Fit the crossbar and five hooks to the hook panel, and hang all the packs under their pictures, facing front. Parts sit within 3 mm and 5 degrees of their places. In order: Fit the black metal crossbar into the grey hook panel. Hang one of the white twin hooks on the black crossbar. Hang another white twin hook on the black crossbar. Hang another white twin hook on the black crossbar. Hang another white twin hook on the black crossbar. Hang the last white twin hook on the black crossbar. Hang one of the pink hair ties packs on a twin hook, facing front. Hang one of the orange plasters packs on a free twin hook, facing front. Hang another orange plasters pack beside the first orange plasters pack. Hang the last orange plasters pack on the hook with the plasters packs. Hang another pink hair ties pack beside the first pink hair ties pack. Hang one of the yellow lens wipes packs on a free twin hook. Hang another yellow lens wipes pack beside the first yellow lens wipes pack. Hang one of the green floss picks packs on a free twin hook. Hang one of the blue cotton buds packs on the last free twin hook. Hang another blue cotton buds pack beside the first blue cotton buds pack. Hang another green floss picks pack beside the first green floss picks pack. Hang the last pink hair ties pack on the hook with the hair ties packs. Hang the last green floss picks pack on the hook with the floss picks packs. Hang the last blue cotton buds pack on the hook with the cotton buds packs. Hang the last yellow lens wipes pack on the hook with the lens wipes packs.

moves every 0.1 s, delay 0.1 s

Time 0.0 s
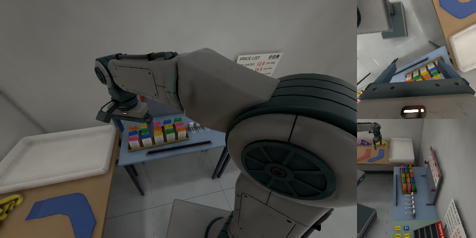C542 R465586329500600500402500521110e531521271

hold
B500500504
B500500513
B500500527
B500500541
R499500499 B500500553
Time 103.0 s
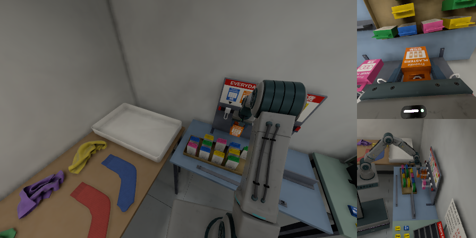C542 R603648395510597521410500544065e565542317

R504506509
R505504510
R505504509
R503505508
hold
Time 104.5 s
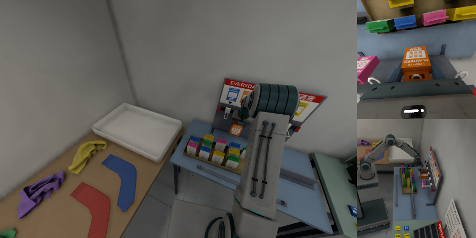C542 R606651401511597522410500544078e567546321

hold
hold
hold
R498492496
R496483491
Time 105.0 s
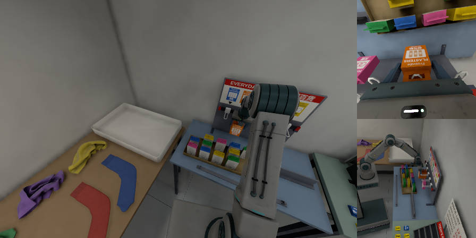C542 R606651400511597522410500544080e567546321

R493472486
R491468482
R486474475499500500500
R480487470498500501493
R472510479493497503500
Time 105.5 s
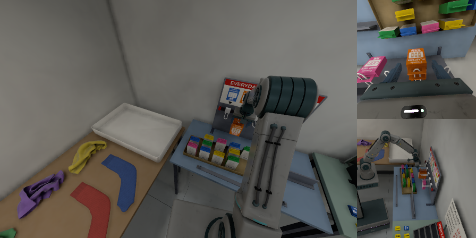C542 R599638389510597522410500544073e561535309

R467529493487495505500
R466540502485494506500
R468542503486494506500
R476541501490496504500
R486540501494498503500
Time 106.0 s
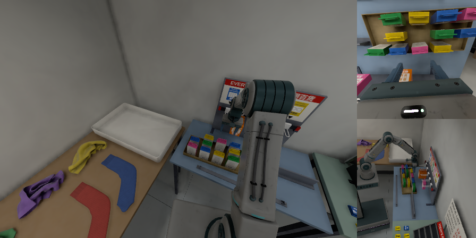C542 R584654388501600502406500535073e560542319

R493532500
R498521500
R500509500
R500503500
hold
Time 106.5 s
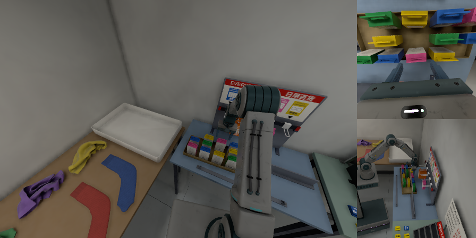C542 R581666388499600498406500534073e561550326

hold
R500507500
R500516499
R500522498
R500523499
R500522499
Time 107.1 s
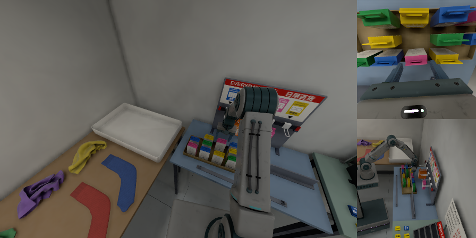C542 R581672388499600498406500534073e561553328

R500520499
R500517499
R500514500
R500508500
hold
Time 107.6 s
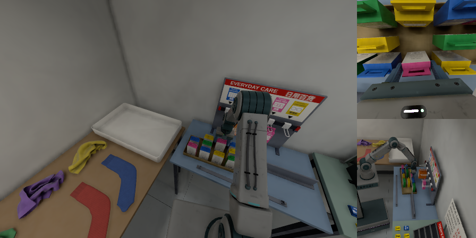C542 R581682387499600498406500534073e563558333

hold
R500500500500500500489
hold
hold
hold
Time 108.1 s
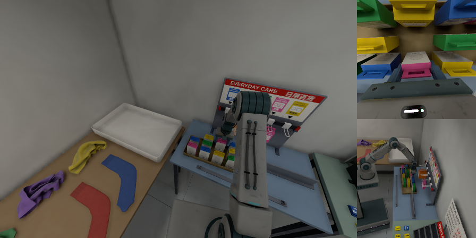C542 R581682387499600498406500534065e563559333

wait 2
R500491500
R500479500500501500500
R500464500500505500500
R500455500499511500500e487477484
R500448500499518500500
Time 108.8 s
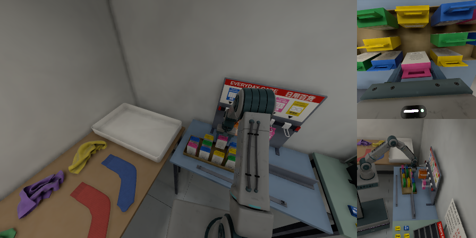C542 R581672387499600499408500539065e562554329

R501447500499522500500
R505451498499527500500
R510458495499531501500
R515472492500532501500
R521484490500532501500
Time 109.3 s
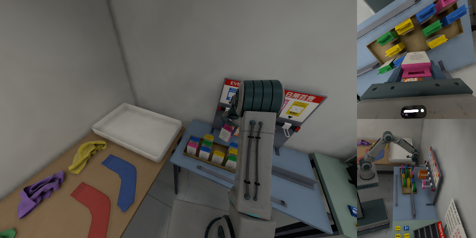C542 R585646386497600498440500580065e556542319

R524494489499533501500
R525499488499533500500
R526503487500533500500
R526503487500533500500
R527502487500533501500
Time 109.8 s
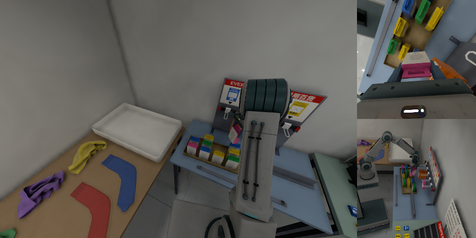C542 R596646380496600500490500600065e557541318

R526502488500532501500
R525502488501532500500
R523502488501533500500
R523501489500533500500
R523501489500532500500
